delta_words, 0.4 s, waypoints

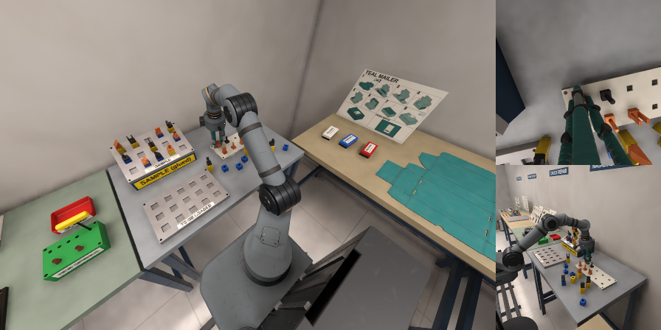R -172 619 698, -9 99 12, 34 -8 94, 27. Base. Camera 653, 0 75 66, 100 0 0

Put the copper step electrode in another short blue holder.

R right 1 up 26 near 1 close 10
